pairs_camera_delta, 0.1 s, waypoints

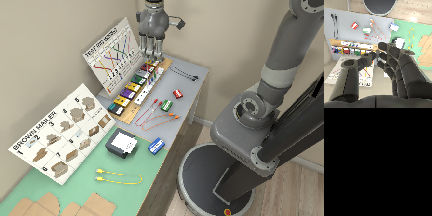R -24 -213 736, 0 58 81, -37 76 -54, 7, tips 0 -17 176, 30 9 177, 0 14 179, -30 9 177. Base. Camera 1777, 0 -58 -82

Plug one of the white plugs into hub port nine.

position x=+0 y=+0 z=+1 grip=-7 thumb thumb_x=+0 thumb_y=+4 thumb_z=-1 index index_x=+0 index_y=+0 index_z=+0 middle middle_x=+0 middle_y=-6 middle_z=-2 ring ring_x=+0 ring_y=+0 ring_z=+0 | base forward=+1 left=+0 turn_left=+0.0
